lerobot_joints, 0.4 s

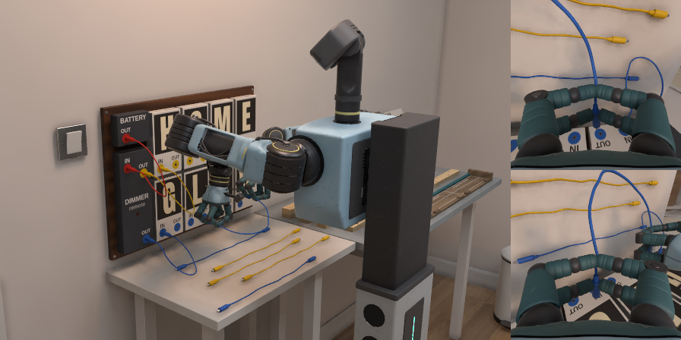R joints 79 57 -88 109 99 -61 -37, 460 -120 135, 4 48 -88, 8 87 48, 0, tips 19 -4 107, 19 6 107, -19 10 106, -19 -10 106. L joints 100 10 -117 86 98 -76 -13, 465 47 93, 1 20 -98, -8 98 20, 0, tips 19 4 107, 19 -5 107, -19 -10 106, -19 10 106. Torso joints 704. Base. Camera -684 1263 741, 61 -75 -27, -77 -63 1
{"right_j1.pos": 79.2, "right_j2.pos": 56.5, "right_j3.pos": -88.4, "right_j4.pos": 108.9, "right_j5.pos": 99.0, "right_j6.pos": -61.0, "right_j7.pos": -37.1, "right_grip.pos": 0, "right_thumb_x.pos": 18.6, "right_thumb_y.pos": -4.4, "right_thumb_z.pos": 106.9, "right_index_x.pos": 18.6, "right_index_y.pos": 5.8, "right_index_z.pos": 107.0, "right_middle_x.pos": -18.6, "right_middle_y.pos": 9.8, "right_middle_z.pos": 106.2, "right_ring_x.pos": -18.6, "right_ring_y.pos": -9.8, "right_ring_z.pos": 106.1, "left_j1.pos": 100.2, "left_j2.pos": 10.1, "left_j3.pos": -117.2, "left_j4.pos": 86.1, "left_j5.pos": 98.3, "left_j6.pos": -76.4, "left_j7.pos": -13.0, "left_grip.pos": 0, "left_thumb_x.pos": 18.6, "left_thumb_y.pos": 4.2, "left_thumb_z.pos": 106.5, "left_index_x.pos": 18.6, "left_index_y.pos": -5.2, "left_index_z.pos": 106.7, "left_middle_x.pos": -18.6, "left_middle_y.pos": -9.7, "left_middle_z.pos": 106.2, "left_ring_x.pos": -18.6, "left_ring_y.pos": 10.1, "left_ring_z.pos": 106.2, "t1.pos": 704.5, "forward.pos": 0.0, "left.pos": 0.0, "turn_left.pos": 0.0}

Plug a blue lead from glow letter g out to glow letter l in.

{"right_j1.pos": 79.7, "right_j2.pos": 51.0, "right_j3.pos": -88.3, "right_j4.pos": 98.5, "right_j5.pos": 103.9, "right_j6.pos": -61.9, "right_j7.pos": -48.0, "right_grip.pos": 0, "right_thumb_x.pos": 18.6, "right_thumb_y.pos": 9.3, "right_thumb_z.pos": 94.5, "right_index_x.pos": 18.6, "right_index_y.pos": -13.7, "right_index_z.pos": 86.9, "right_middle_x.pos": -18.6, "right_middle_y.pos": -9.1, "right_middle_z.pos": 88.2, "right_ring_x.pos": -18.6, "right_ring_y.pos": 9.0, "right_ring_z.pos": 88.1, "left_j1.pos": 94.9, "left_j2.pos": 5.3, "left_j3.pos": -119.4, "left_j4.pos": 71.7, "left_j5.pos": 97.7, "left_j6.pos": -74.4, "left_j7.pos": -25.9, "left_grip.pos": 0, "left_thumb_x.pos": 18.8, "left_thumb_y.pos": -8.5, "left_thumb_z.pos": 94.8, "left_index_x.pos": 18.6, "left_index_y.pos": 13.3, "left_index_z.pos": 87.3, "left_middle_x.pos": -18.6, "left_middle_y.pos": 9.8, "left_middle_z.pos": 87.5, "left_ring_x.pos": -18.6, "left_ring_y.pos": -9.4, "left_ring_z.pos": 87.5, "t1.pos": 704.7, "forward.pos": 0.1, "left.pos": 0.0, "turn_left.pos": 0.0}
